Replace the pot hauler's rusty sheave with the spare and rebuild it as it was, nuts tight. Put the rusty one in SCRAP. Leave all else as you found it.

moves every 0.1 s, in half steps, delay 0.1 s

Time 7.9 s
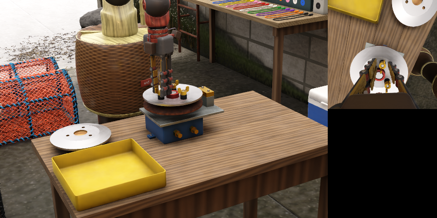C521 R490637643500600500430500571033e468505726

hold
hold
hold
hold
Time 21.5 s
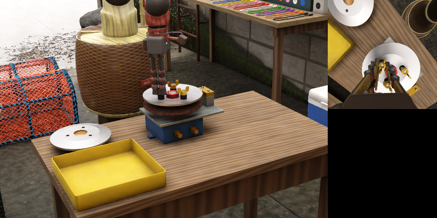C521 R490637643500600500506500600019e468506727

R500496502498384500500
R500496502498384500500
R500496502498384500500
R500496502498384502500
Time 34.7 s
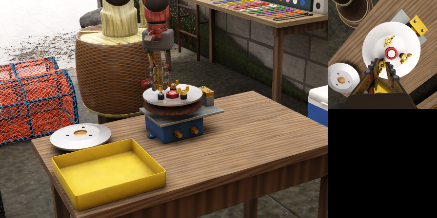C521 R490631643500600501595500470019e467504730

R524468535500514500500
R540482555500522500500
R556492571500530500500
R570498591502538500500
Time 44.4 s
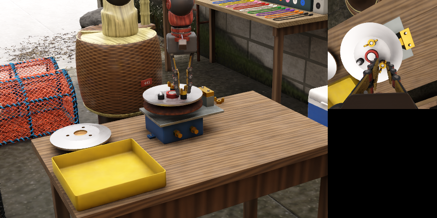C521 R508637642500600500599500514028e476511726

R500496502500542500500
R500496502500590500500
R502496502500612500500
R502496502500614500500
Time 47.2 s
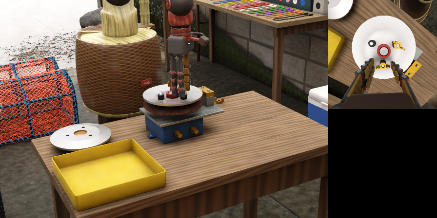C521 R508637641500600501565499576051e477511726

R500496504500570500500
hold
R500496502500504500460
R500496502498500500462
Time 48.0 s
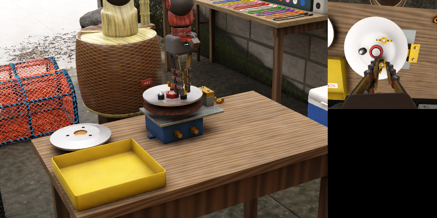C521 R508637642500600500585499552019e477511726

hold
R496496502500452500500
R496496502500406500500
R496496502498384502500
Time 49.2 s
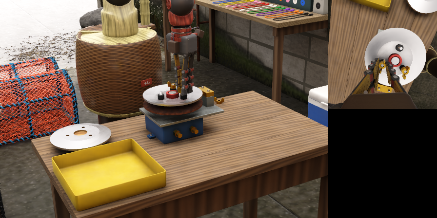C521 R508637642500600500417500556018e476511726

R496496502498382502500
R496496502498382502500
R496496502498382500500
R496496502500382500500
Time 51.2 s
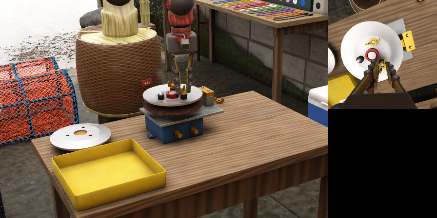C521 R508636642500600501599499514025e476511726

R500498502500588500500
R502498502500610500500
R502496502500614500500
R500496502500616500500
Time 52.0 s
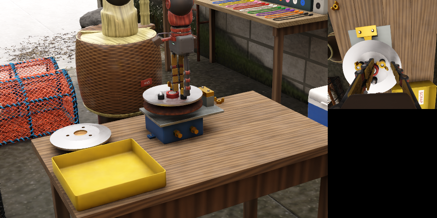C521 R508636642500600500515500401051e476511726

R500496502500616500500
R500496502500616500500
R500496504500616498500
R500496504500616498500
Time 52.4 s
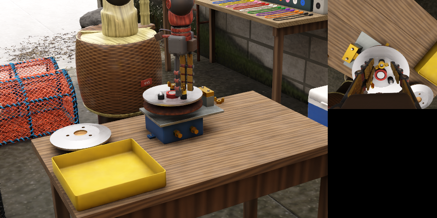C521 R508637641500600500436500423051e476511726

R500496504500614500500
R500496504502614500500
R500496502500616498500
R500496502500616498500
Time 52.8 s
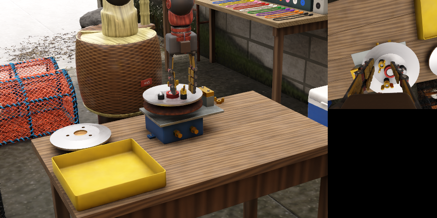C521 R508636641500600500400500496051e476511726

R500496504500616500500
R500496504500616500500
R500496502500616500500
R500496502500616500500
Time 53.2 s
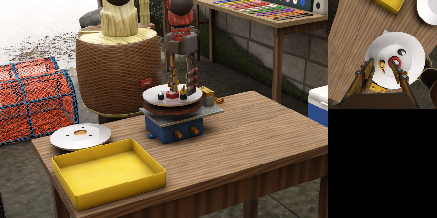C521 R508636641500600500431500572051e477511726

R500496502500616500500
R500496504500614498500
R500496504500614498500
R500496502500616500500
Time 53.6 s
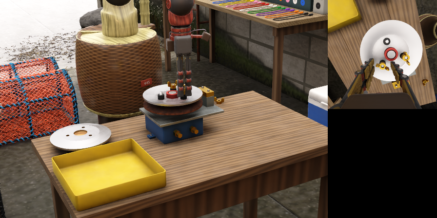C521 R508636642500600500508500600051e476511726

R500496502500616500460
R502496502500616500460
R500496504500608500460
R500496504500568500500
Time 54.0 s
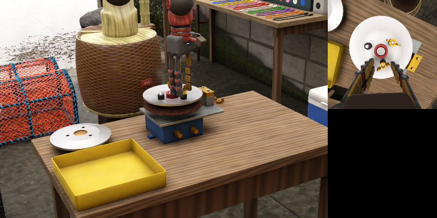C521 R508636641500600501579500562047e477511726

R500496502500526500460
R500496502498504500461
hold
hold
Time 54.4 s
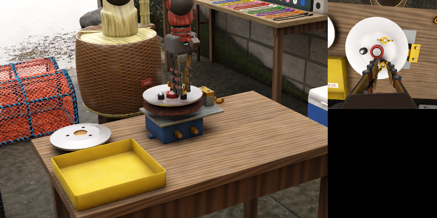C521 R508636642500600500585500552022e476511726

hold
hold
hold
R498496500500452502500
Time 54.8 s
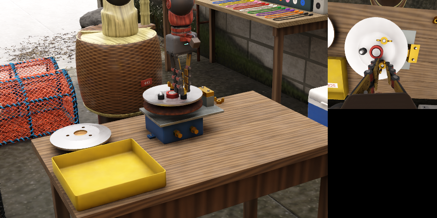C521 R508637642500600500585499552019e476511726

R498496500500406502500
R498496500498386500500
R498496500498384500500
R498496500498382500500
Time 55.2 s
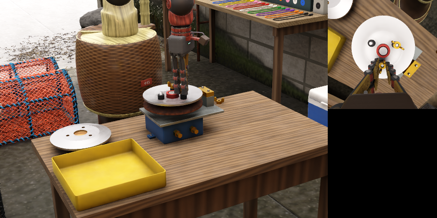C521 R508636642500600501528499596019e477511726

R498496502498380502500
R498496502498382502500
R498496502498382500500
R498496502500384500500
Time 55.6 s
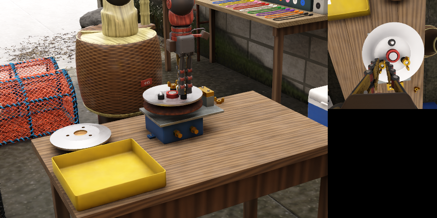C521 R508636642500600500446500584019e477511726

R498496502498384500500
R498496502498384500500
R498496504500384502500
R498496504500384502500
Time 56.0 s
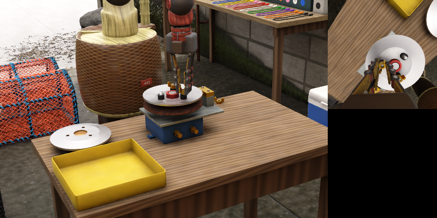C521 R508636641500600500401500516019e476511726

R496496504500384502500
R496496504500384502500
R496496504498384502500
R496496504498384500500
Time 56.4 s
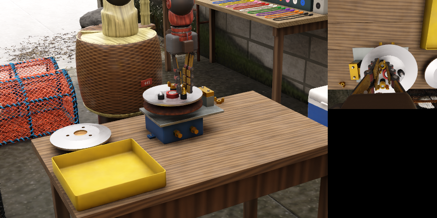C521 R509636641501600500422501437019e476511727

R496496504500384502500
R496496504500384502500
R496496502500384502500
R494496501498384502500
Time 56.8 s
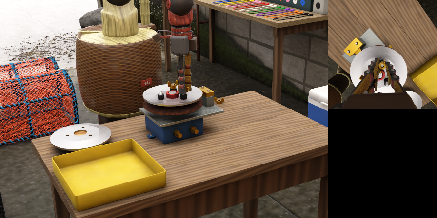C521 R509636642501600501495501400019e476511726

R494496501498384502500
R494496501498384502500
R494496501498384502500
R496496502498384502500
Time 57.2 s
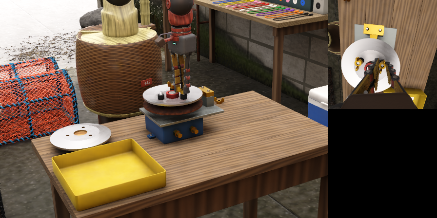C521 R509636642501600501571500430019e476511726

R496496502498384502532
R496496500498384502500
R496496500498390502500
R496496500498430502500
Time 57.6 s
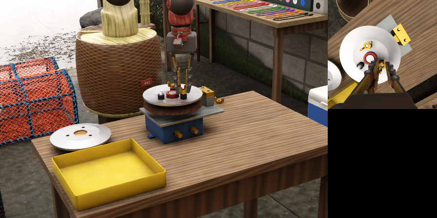C521 R508636642500600501600500505021e476511726

R496496502500480500500
R500496504500542500500
R500496502500590500500
R502496502500612500500
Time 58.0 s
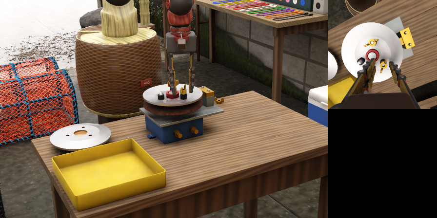C521 R508636641500600501599500485050e476511726

R500496502500616500500
R500496504500616500500
R500496504500616500500
R500496504500616500500
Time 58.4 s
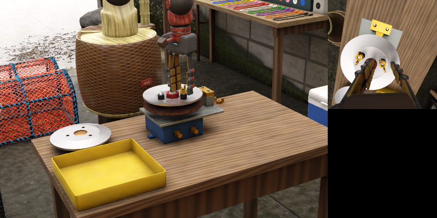C521 R508636642500600501554500416051e476511726

R500496502500616500500
R500498502500616500500
R500498502500616500500
R500496504500616500500
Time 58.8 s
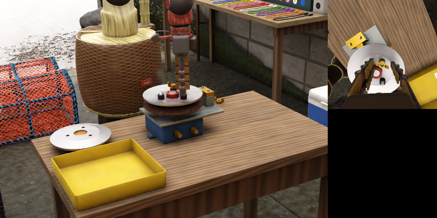C521 R508636641500600500473500404051e476511726

R500496504500614500500
R500496504500614500500
R500496502500616500500
R502496502500616498500
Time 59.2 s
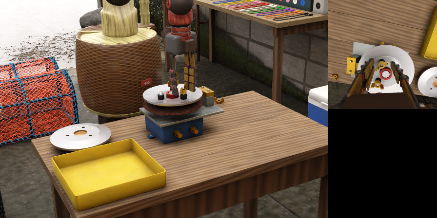C521 R508636641500600500410500456051e476511726

R502496502500616498500
R500496504500616500500
R498496504500616500500
R500496504500616500500
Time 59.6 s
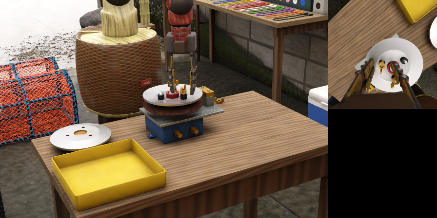C521 R508636642500600500407500538051e476511727

R500496502500614500500
R500496502500614500500
R500496502500616498500
R500496504500616498500
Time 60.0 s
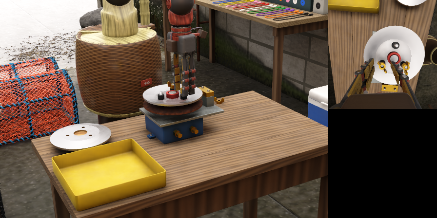C521 R508636641500600500466500594051e476511726

R500496504500616500500
R500496504500616500500
R502496502500616500460
R500496502500616500460
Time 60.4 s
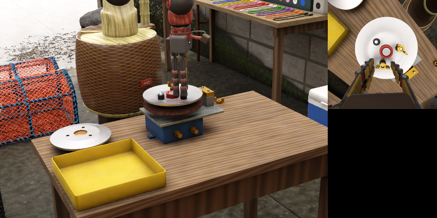C521 R508636642500600501548499588051e476511726

R500496502500608500460
R500496502500568500500
R500496504498526500500
R500496504498504500460
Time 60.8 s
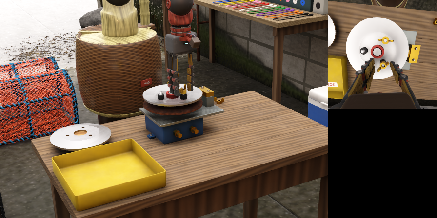C521 R508636641500600500585500552042e476511726

R502496504500500500460
R500496502500498500466
hold
hold
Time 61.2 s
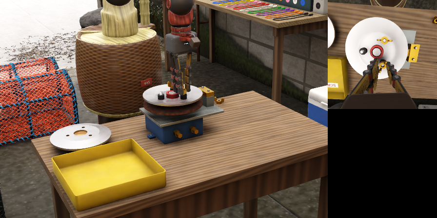C521 R508636642500600500585499553019e476511726

hold
R496496502500454502500
R496496502500406502500
R496496502498384502500
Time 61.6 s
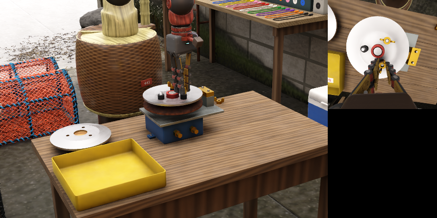C521 R508636642500600501564499576019e477511726

R496496502498382500500
R496496502498382502500
R496496502498382502500
R496496502500382502500
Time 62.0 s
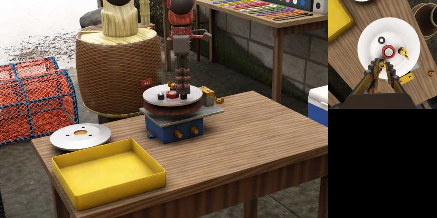C521 R508636642500600500486500599018e476511727

R496496502500382502500
R496496502498382500500
R496496502498382500500
R496496502498382502500
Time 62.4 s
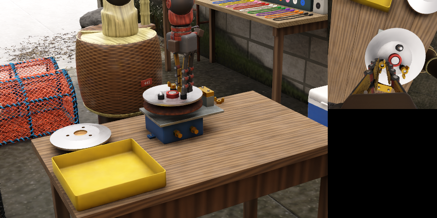C521 R508636642501600500417500555018e476511727

R496496502498382502500
R496496502500382502500
R496496502500382502500
R496496502498382500500
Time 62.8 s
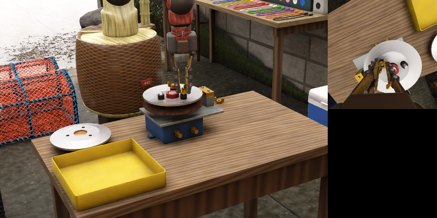C521 R508636642500600500403501474018e476511727

R496496502498384500500
R496496502498384502500
R496496502500382502500
R496496502498382502500
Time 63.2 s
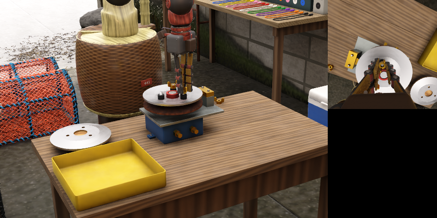C521 R508636642501600501454501411018e476511726

R496496502498382502500
R496496502498382502500
R496496502498382502500
R496496502498382502500
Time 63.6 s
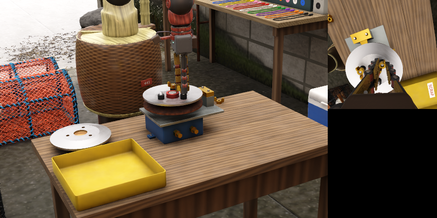C521 R508636642501600501536500407018e476511726

R496496502498382502500
R496496502498382502500
R496496502498382502532
R496496502498382502500
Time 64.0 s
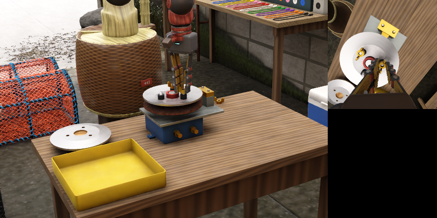C521 R508636642500600501593500465018e476511726

R496496502498390500500
R496496502498428500500
R496496502498478502500
R496496502500536502500
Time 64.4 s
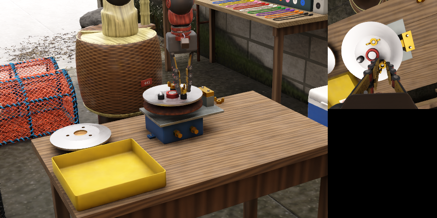C521 R508636642500600500599500514028e476511727

R500498502500582500500
R502498502500604500500
R502496504500608500500
R500494504500608500500
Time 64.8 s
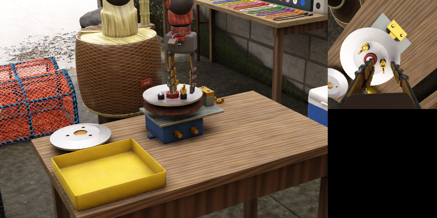C521 R508636641500600501586500450051e476511726

R500496502500608500500
R500496502500608500500
R500496502500608500500
R500496504500608500500
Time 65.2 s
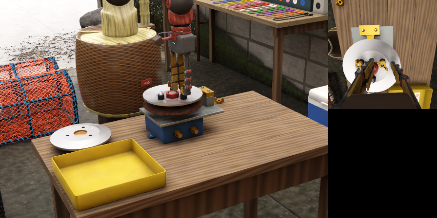C521 R508636641500600501525501403051e476511726

R500496504500608500500
R500496502500608500500
R500496502500608500460
R500496502500608500460
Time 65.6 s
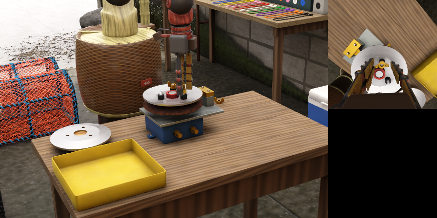C521 R508636641500600501449501414051e476511726

R500496504500602500460
R500496504498564500500
R500496504498524500500
R500496502500504500460
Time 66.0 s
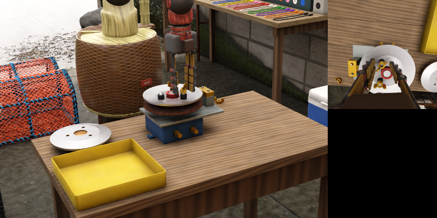C521 R508636642500600500415500448036e476510727

R500498502500500500464
hold
R496496498
hold
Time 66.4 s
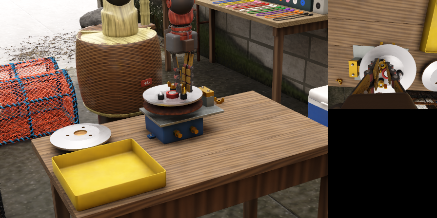C521 R508636642500600500415500448019e477511727

hold
R498496500500458500500
R498496500500414500500
R498496500500396500500
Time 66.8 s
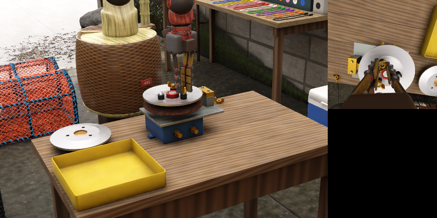C521 R508636642500600500433500426019e476511727

R498496500500394500500
R498494500500394500500
R498494502500394500500
R498494502498394500500
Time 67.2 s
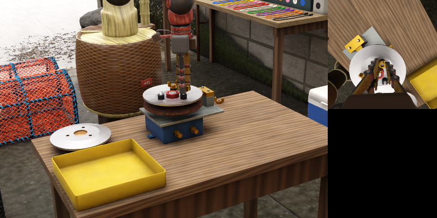C521 R508636642500600501502501400019e476511727

R498494502498394500500
R498494502500394502500
R498494502500396502500
R498494502498396500500
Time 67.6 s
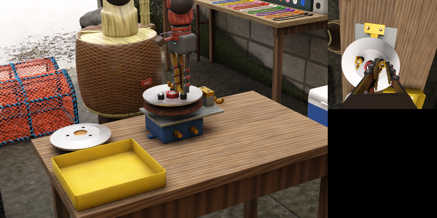C521 R508636641500600501571500430019e476511726

R498492504498402500500
R498486504500438502500
R498482504500476502500
R498486504
